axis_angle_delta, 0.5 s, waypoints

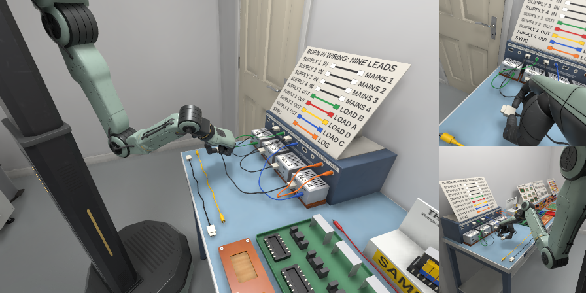R 343 -350 65, 17 31 -93, 83 -56 -3, 7, tips 22 37 128, 24 74 131, 8 53 77, -14 50 69. Base. Camera -209 -826 547, 64 55 -53, 63 -77 -4

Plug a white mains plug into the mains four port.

position: 1.5 -5.2 4.0; rotation: -0.02 -0.01 -1.00 20.8; gripper: 0.0; thumb: 0.2 2.2 -1.2; index: 0.4 -2.2 -1.4; middle: 0.0 0.0 -0.1; ring: 0.0 0.1 -0.1
